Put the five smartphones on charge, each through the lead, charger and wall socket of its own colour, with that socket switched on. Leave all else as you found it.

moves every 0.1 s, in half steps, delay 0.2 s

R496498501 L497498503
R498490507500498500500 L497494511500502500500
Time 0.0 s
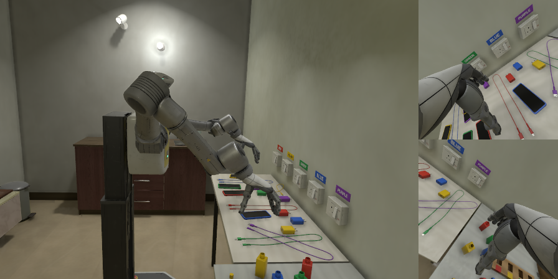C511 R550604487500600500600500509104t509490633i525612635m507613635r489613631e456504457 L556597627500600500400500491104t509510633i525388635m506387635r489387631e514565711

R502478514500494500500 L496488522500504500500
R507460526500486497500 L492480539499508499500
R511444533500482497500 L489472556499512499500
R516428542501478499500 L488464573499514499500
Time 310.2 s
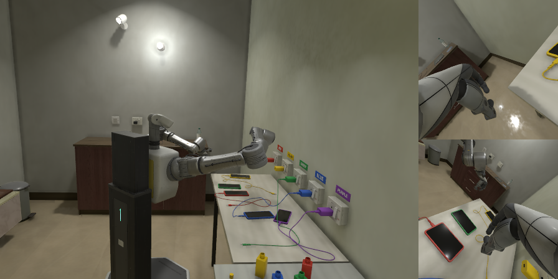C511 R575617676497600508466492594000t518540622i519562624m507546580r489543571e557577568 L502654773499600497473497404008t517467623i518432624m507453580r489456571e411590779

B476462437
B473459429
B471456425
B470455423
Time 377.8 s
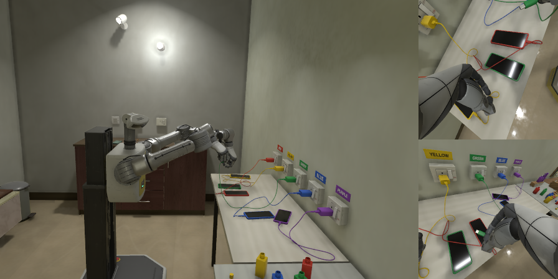C511 R528618692517594530567511426000t519545623i519559623m507549568r489547560e489568609 L534639739458588521424453545000t518459622i519439624m507453580r489456572e455586773

Rt504532480 B486532473
Rt504532480 B485537468
Rt503532480 B483541464
Rt503532480 B481545461
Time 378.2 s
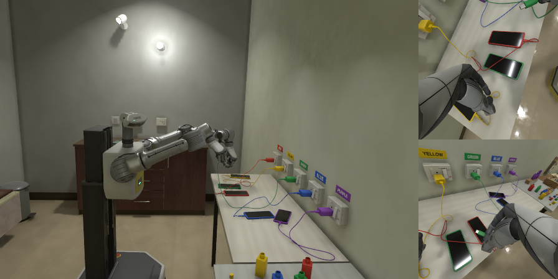C511 R525618693519594528561511421000t519545623i519559623m507549568r489547560e480568613 L535639739460588524428453550000t518459622i519439624m507453580r489456572e459586779

Rt503532480 B479550457
Rt503532480 B478554454
Rt503532480 B477558451
Rt503532480 B476561448
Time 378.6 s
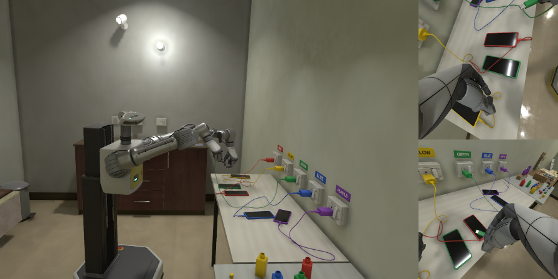C511 R521618695522594526551511414000t519545623i519559623m507549568r489547560e466568621 L536639739463588529435453559000t518459622i519439624m507453580r489456572e466586788

Rt503532480 B475563446
Rt503532480 B474565444
Rt503532480i508469473 B473567443
Rt503532480 B473569441
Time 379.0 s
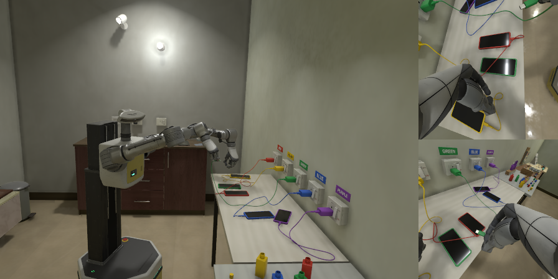C511 R516618698526594522536511408000t519545623i519559623m507549568r489547560e450568633 L538639739468588535445453569000t518459622i519439624m507453580r489456572e477586798

Rt503532480 B473570441
Rt503532480 B472571440
Rt503532480 B472570440
Rt503532480 B473569441
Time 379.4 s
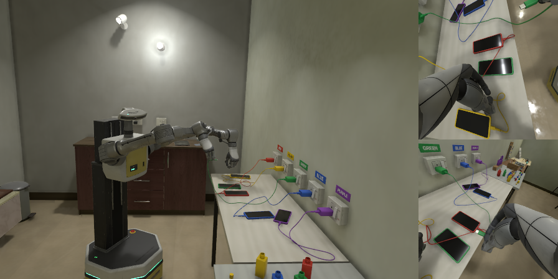C511 R511618702530594517520511403000t519545623i519559623m507549568r489547560e435568649 L540639738475588540458453577000t518459622i519439624m507453580r489456572e490586808

Rt503532480 B473568442
Rt503532480 B474566443
Rt503532480 B474564445
Rt503532480 B475562447
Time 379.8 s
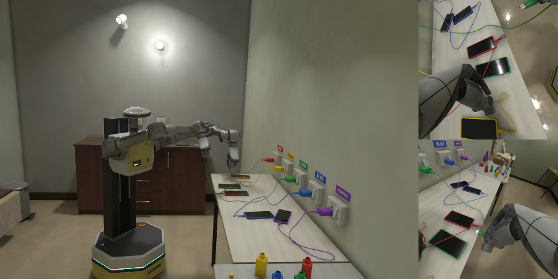C511 R506618706532594511502511401000t519545623i519559623m507549568r489547560e422568668 L541639737482588544472453584000t518459622i519439624m507453580r489456572e504586814

Rt503532480 B476560449
Rt503532480 B478556452
Rt503532480 B479552456
Rt503532480 B480548459
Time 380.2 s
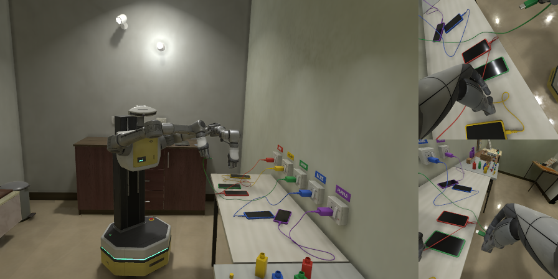C511 R503618711533594506487511401000t519545623i519559623m507549568r489547560e414568686 L543639736489588546485453587000t518459622i519439624m507453580r489456572e518586818

Rt503532480 B482543462
Rt503532480 B484539466
Rt503532480 B486534471
Rt503532480 B488528476
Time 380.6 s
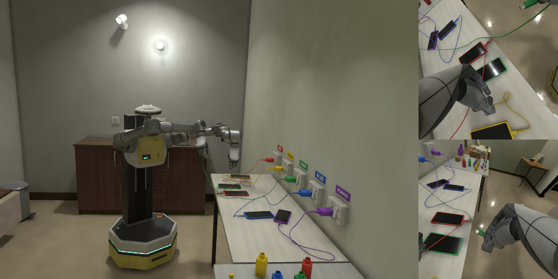C511 R502618714534594502476511403000t519545623i519559623m507549568r489547560e410568699 L543639735494588547495453588000t518459622i519439624m507453580r489456572e528586819

Rt503532480 B490523480
Rt503532480 B492518485
Rt503532480 B494512489
Rt503532480 B497506494
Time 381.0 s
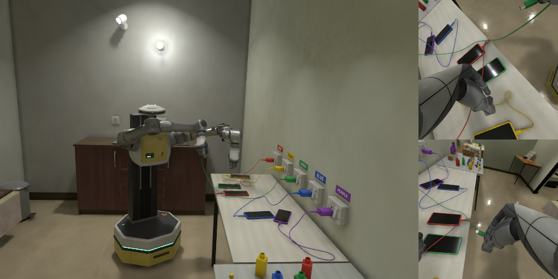C511 R501618716534594500470511405000t519545623i519559623m507549568r489547560e409568707 L544639734497588547500453588000t518459622i519439624m507453580r489456572e534586819

Rt503532480
Rt503532480
Rt503532480
Rt503532480
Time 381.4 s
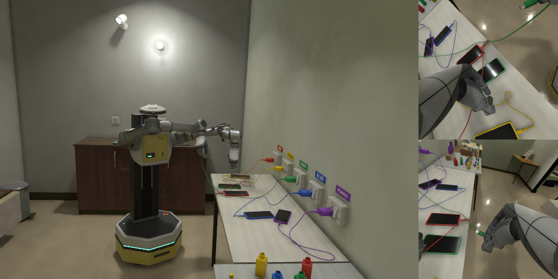C511 R501618716534594500469511406000t519545623i519559623m507549568r489547560e409568708 L544639734498588547501453588000t518459622i519439624m507453580r489456572e534586819

Rt503532480
Rt503532480
Rt503532480
Rt503532480
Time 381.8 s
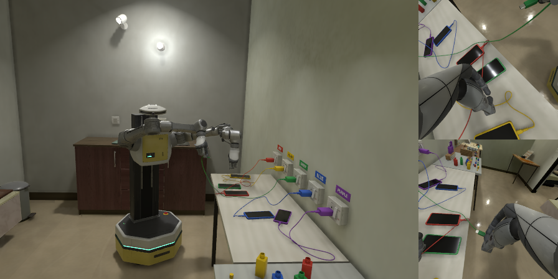C511 R501618717534594500469511405000t519545623i519559623m507549568r489547560e409568709 L544639734497588547501453588000t518459622i519439624m507453580r489456572e534586820

Rt503532480
Rt503532480
R497502500t503532480 L499500499
R501518499t503532480 L506508492
R507542496t503532480 L518520481
R516572494t503532480 L531536466
R523596490t503532480 L542548454
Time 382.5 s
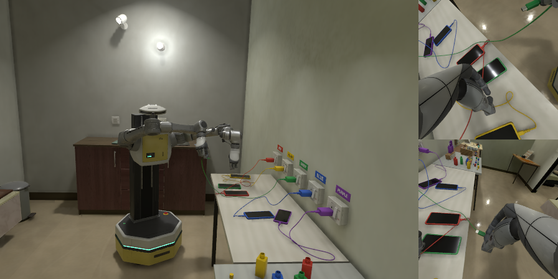C511 R501622716534594500469511405000t519545623i519559623m507549568r489547560e410570708 L546641732497588547501453588000t518459622i519439624m507453580r489456572e534588817

R526608487t503532480e527568500 L545552451499498499500
R525610489t503532480e528568504 L542548454
R520606493t503532480e524568505 L531536466
R516598494t503532480e522566507 L520524477
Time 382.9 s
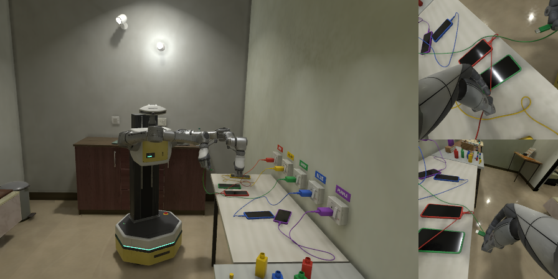C511 R507645714533594500469511406000t519545623i519559623m507549568r489547560e415584708 L556652722496588547500453588000t518459622i519439624m507453580r489456572e532595804

R510574496500498497500t503532480e514550504 L508512488
R504552499t503532480
R500526500t503532480
R499506501500500500500t503532480
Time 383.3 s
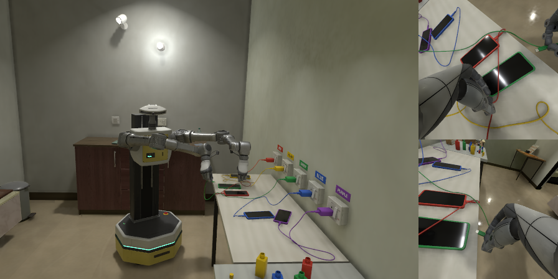C511 R510662713534594501470511405000t519545623i519559623m507549568r489547560e418594709 L559656719497588547500453588000t518459622i519439624m507453580r489456572e531597800

Rt502532480 L499496501
Rt502532480
Rt502532480
Rt502532480
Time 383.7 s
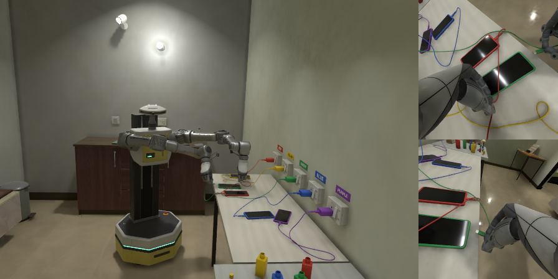C511 R511663713534594501470511405000t519545623i519559623m507549568r489547560e419595709 L559656719497588547500453588000t518459622i519439624m507453580r489456572e531597800

Rt502532480 L494496500
R496496498t502532480i508468472
Rt502532480
Rt502532480
Rt502532480
Rt502532480
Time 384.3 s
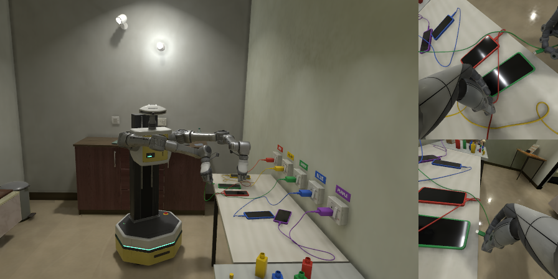C511 R510663712534594501470511405000t519545623i519559623m507549568r489547560e418595709 L559656719497588547500453588000t518459622i519439624m507453580r489456572e531597800

Rt502532480
Rt502532480
Rt502532480
R499500501t502532480 L496500501
R503506503t502532480 L496514501
R508512503500502503500t502532480 L499524501
R511514503t502532480 L499528501
R510510502t502532480 L497524503
R507504502t502532481 L496524501
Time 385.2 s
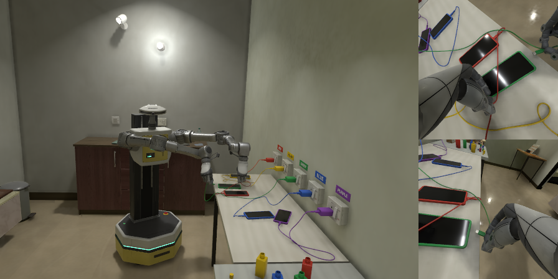C511 R512665713533595500469511405000t519545623i519559623m507549568r489547560e421597711 L559659719497588547500453588000t518459622i519439624m507453580r489456572e531600800

R506500500t502532481 L496524501
R506498500t502532481 L497524503
R506500500t502532480 L498526504503500500500i499497501
R506500503t502532480 L498524507i499495503
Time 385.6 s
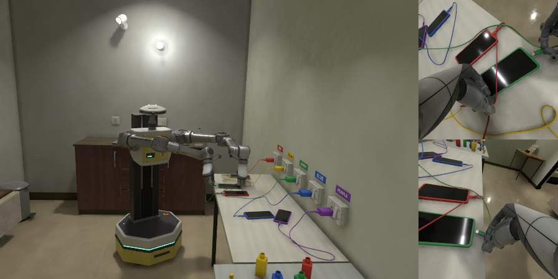C511 R514666713533595500469511406000t519545623i519559623m507549568r489547560e422598713 L558663718497589546500454589000t518459622i520442622m507453580r489456572e531602800

R503500503500496500500t502532481 Li498492504
R500498500500486500500t502532481 Li498491505
R499498496500476500500t502532481 Li498489506
R499498493500470500500t502531481 L497522508i498488506
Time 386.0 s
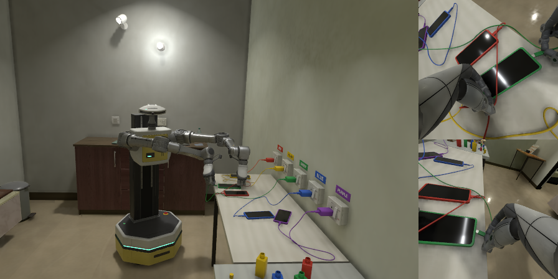C511 R515666713532595501471511405000t519545623i519559624m507549568r489547560e422598713 L558664718497589545500455589000t518460622i520445620m507453580r489456572e531602799

R500498492500468500500t502531481 Li497487506
R503500492500468500500t502531481e480494478 Li497486506
R503500492501474499500t502531481 Li497485507
R503498497501486499500t502531481 Li497484507
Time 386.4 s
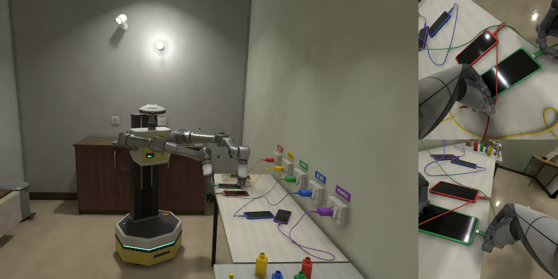C511 R515666712531595508492511401000t519545623i519559624m507549568r489547560e417597707 L558664718497589545500455589000t518460622i520445621m507453580r489456572e531603800

Rt502531481 Li497483507
Rt502531481 Li497482507
Rt502531481 Li497481507
Rt502531481 L498526507i497481506
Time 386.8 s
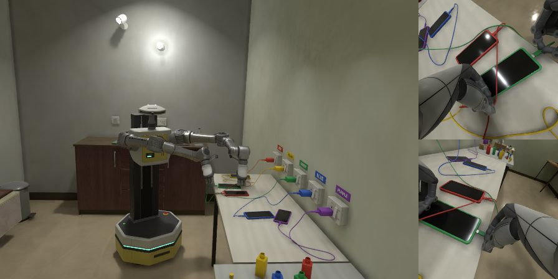C511 R515666712531595511501511401000t519545623i519559624m507549568r489547560e416597706 L558664718497590544500456590000t518460622i520444623m507453580r489456572e531603800

R503500500t502531481 L498534507i497480506
R504500499500498500500t502531481 L497540508i496479506e496514487
R507500499t502531481 L497540508i496477507e495512491
R511500501t502531481 Li496476508
R516502499t502531481 Li496474508
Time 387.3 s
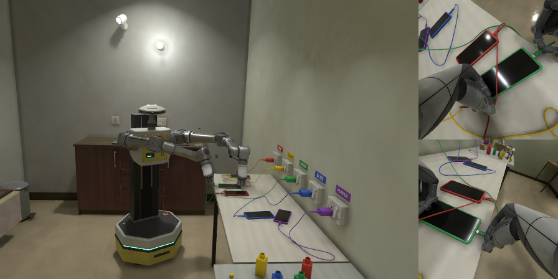C511 R515666712530595511502511401000t519545623i519559624m507549568r489547560e416597706 L559664718498590543500457590000t518460622i520445622m507453580r489456572e531602800

R517502501t502531481 Li496473508
R517500501t502531481 Li495472508
R516500499t502531481 Li495471508
Rt502531481 Li495470508
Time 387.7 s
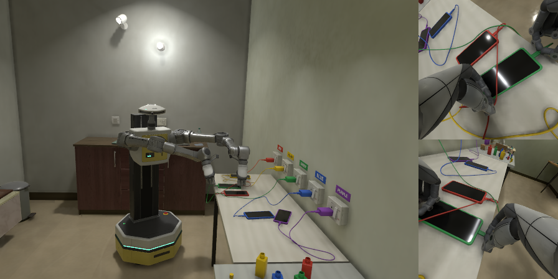C511 R516666712530595511502511401000t519545623i519559623m507549568r489547560e417597707 L559664718498590543499457590000t518460622i520445622m507453580r489456572e531602800

Rt505533478i508469476 Li495470508
Rt505533478 Li495469508
Rt505533478 Li495468508
Rt505533478 Li495468508
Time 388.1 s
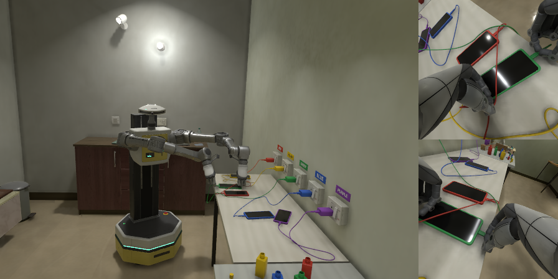C511 R517666711530595511502511401000t519545623i519559624m507549568r489547560e418598708 L559664718498590543499457590000t518460622i520443622m507453581r489456572e531602800

Rt505533478i508469475 Li495467508
R504500502t502520489i504481488
R501498501t500502499i500498499 L497536508
R497498500t500499500i500501500 L497532508
R496500501 L497524508
R494500500t500499500i500501500 L497514508i495468508
R494500500t500498500 L498504507
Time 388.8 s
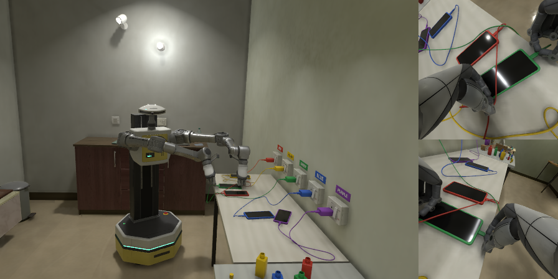C511 R517666712531595511502511401000t519544623i519561624m507549568r489547560e417597707 L559664718497590544500456590000t518460622i519442622m507453581r489456572e531602800

R493496498t499495500i499504500 L498494504
R487486498t499491499i499509499m500499505r500498505 L497486503i496475506
R482470498497500500500t499492500m499499506 L496472501i497481504
R473454497491498502500t499495500i499503500m499500506r500499506 L494450503i498489503
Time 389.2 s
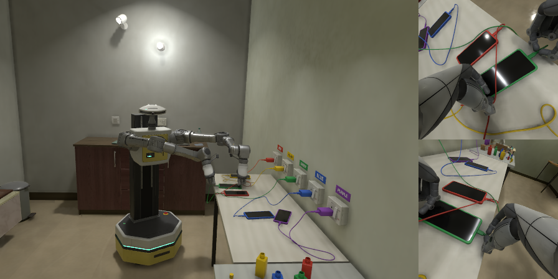C511 R516665711530595511502511401000t518540623i519564624m507549568r489546560e416596705 L559661719497589546500454589003t518460622i518429627m507453581r489456572e531600800

R475454499480494507500i500499501m500500506r500499506 L486432518497504500500i499499501
R486470505463490512500m500500502r500499505e521464529 L471424548483512499500i503519496e523460582
R498484513447486513500m500500502e541474552 L456426577473520500500i504522494
R501490516436482512500m500500502r500500502e542482556 L447424594467526503500i503517494
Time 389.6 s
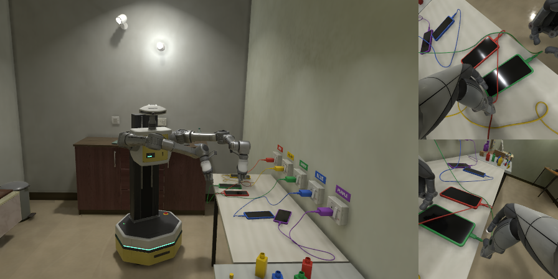C511 R511658710527596502505500400008t517534623i518569624m507548577r489544569e415588707 L557651721498590544502456590008t518459622i515417630m507453581r489456572e533594808

R499494511431480511500m500499503e545492559 L443422598467528505500i501508497
R497496508430482506500m500500502e541498557 L441422596467528508500
R495496507436484504500m500500502e537506553 L444422596466528510500
R495498507446486500500e529508544 L444422596467528511500
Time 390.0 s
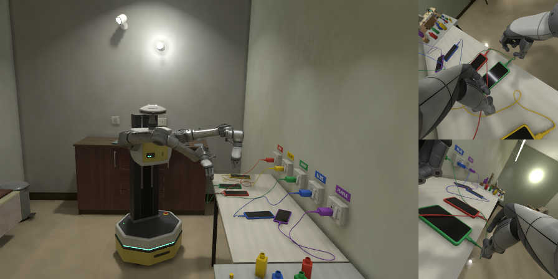C511 R512655711522589460519456412008t517534623i518568624m507547579r489544571e424585719 L547635739504598522520478595000t518460622i519438624m507453580r489456572e536586841

R497500506463488498500 L447428591471526513500
R497500503483494499500 L455440576475522511500
L469458552482516510500
L485478525
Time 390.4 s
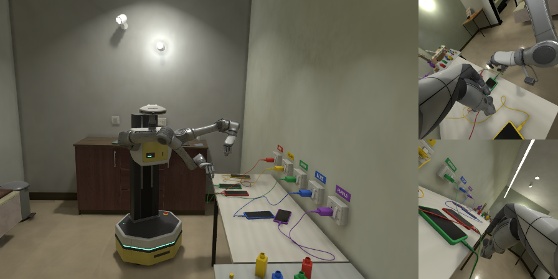C511 R512654711527571435527430434008t517534623i518568624m507547580r489544571e428585725 L536620757500600498539502592000t518460622i519438624m507453580r489456572e529581867

L494492505498502504500
hold
hold
hold
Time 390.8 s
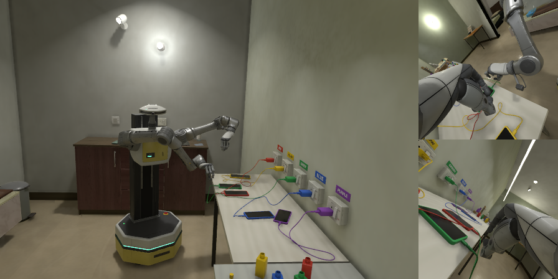C511 R512654711527571435527429434008t517534623i518568624m507547580r489544571e428586725 L533616762496600492543509590000t518460622i519438624m507453580r489456572e527580871

hold
L499500501
hold
hold
hold
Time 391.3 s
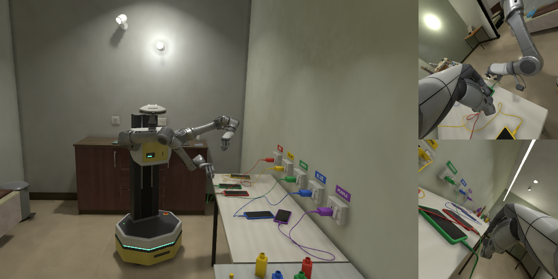C511 R512654711527571435527429434008t517534623i518568624m507547580r489544571e428585725 L533616762496600492543509590000t518460622i519438624m507453580r489456572e527580871

B501499501
B503495506
B507489514
B511483523
L496498498 B515477531
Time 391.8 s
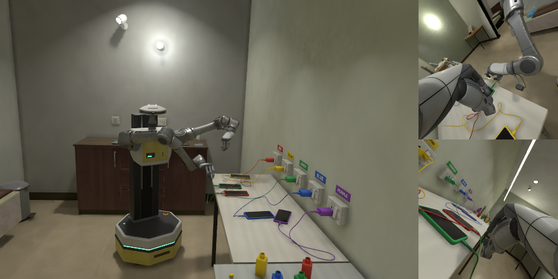C511 R512654712527571435528429435008t517534623i518568624m507547580r489544571e429585723 L533617763496600492542509590000t518460622i519438624m507453580r489456572e525580871

B519472538
B522467545
B526462552
B529457558
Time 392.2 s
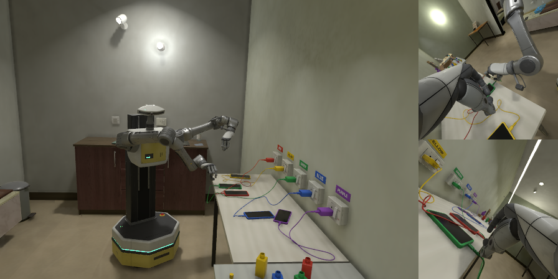C511 R518654713534571438534429438008t517534623i518568624m507547580r489544571e434585716 L533616766497600492533509594000t518460622i519438624m507453580r489456572e514580874

B533454564
B535451569
B538447573
B540444577
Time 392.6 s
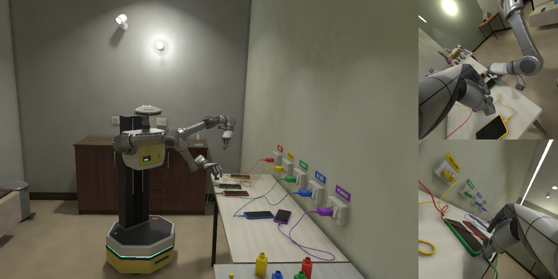C511 R528654718544571445544429445008t517534623i518568624m507547580r489544571e445586706 L533616773499600491516509598000t518460622i519438624m507453580r489456572e495580875

B542443580
B542442582
B543441583
B544440584
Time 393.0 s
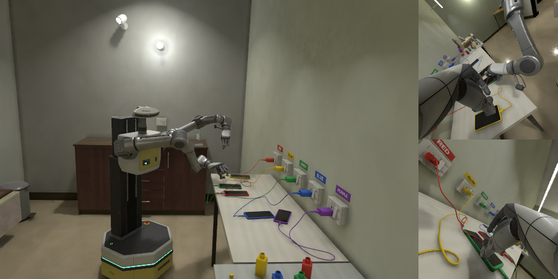C511 R539654726555571457556429456008t517534623i518568624m507547580r489544571e462586696 L532616781501600491493509599000t518460622i519438624m507453580r489456572e470580872

B543440583
B542441582
B542443579
B540445577
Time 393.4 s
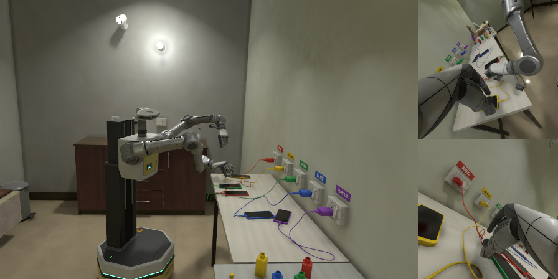C511 R548654738564571471565430472008t517534623i518568624m507547580r489544571e481586689 L528617789503600492469509595000t518460622i519438624m507453580r489456572e446580862

B538447574
B536450569
B533453564
B530457559
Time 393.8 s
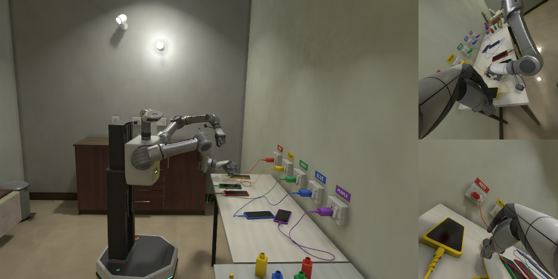C511 R554654750569571487570430487008t517534623i518568624m507547580r489544571e499586688 L523617796504600492448509585000t518460622i519438624m507453580r489456572e427580849

B526462553
B523467546
B519472538
B515477531
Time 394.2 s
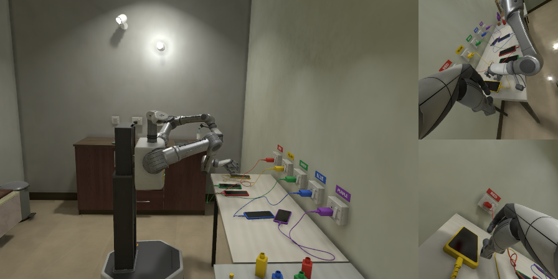C511 R557654760570571499571430499008t517534623i518568624m507547580r489544571e512586689 L519617800506600493435509575000t518460622i519438624m507453580r489456572e415580837

B511483523
B507489515
B503494507
hold
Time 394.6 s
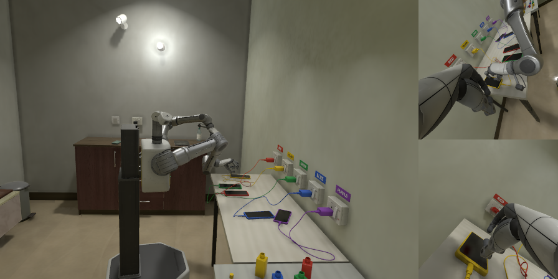C511 R557654765570571505571430505008t517534623i518568624m507547580r489544571e518586691 L516617802506600494429509570000t518460622i519438624m507453580r489456572e410580831

hold
hold
hold
R506476495t500504500i500497500
